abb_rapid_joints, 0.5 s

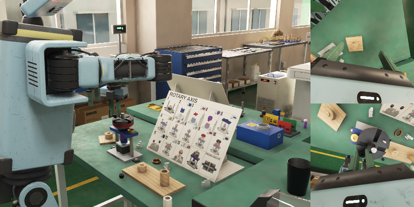R joints 96 11 -97 104 85 -83 -115, 352 23 198, 0 0 -100, 49 -87 0, 19. L joints 79 57 -76 119 79 -92 15, 386 266 202, 0 0 -100, 71 70 0, 106. Torso joints 508. Base. Camera -389 -1135 643, 62 73 -28, 76 -65 -2
T_ROB_R: MoveAbsJ [96.1,10.7,-97.1,104.2,84.6,-83.2,-115.0], vmax, fine, tool0;
T_ROB_R: g_MoveTo 18.7;
T_ROB_L: MoveAbsJ [79.1,57.5,-76.0,119.0,78.5,-92.0,14.6], vmax, fine, tool0;
T_ROB_L: g_MoveTo 106.1;
Set_torso [507.9];
Set_base [0.0,0.0,0.0];

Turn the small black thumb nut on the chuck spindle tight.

T_ROB_R: MoveAbsJ [94.7,10.7,-95.8,103.9,83.7,-84.6,-52.3], vmax, fine, tool0;
T_ROB_R: g_MoveTo 10.8;
T_ROB_L: MoveAbsJ [79.0,57.5,-76.1,118.9,78.5,-91.9,14.5], vmax, fine, tool0;
Set_base [0.1,0.1,0.0];
